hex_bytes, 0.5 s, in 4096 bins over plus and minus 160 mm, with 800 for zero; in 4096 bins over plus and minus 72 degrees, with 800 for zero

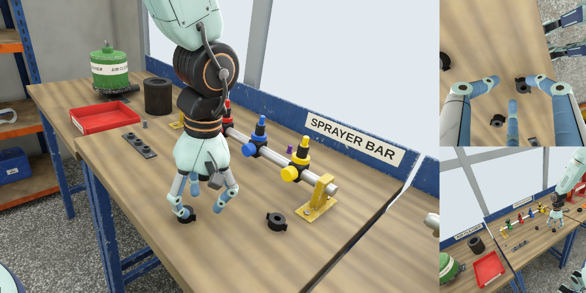R -12 347 390, 0 100 0, -97 0 23, 52, tips 0 -34 147, 29 17 147, -29 17 147. Base. Camera 395, 4 50 87, 100 -8 0

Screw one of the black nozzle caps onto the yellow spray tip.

8059277AB7FA7FF5E8A1D800800800800800800800800800800800800
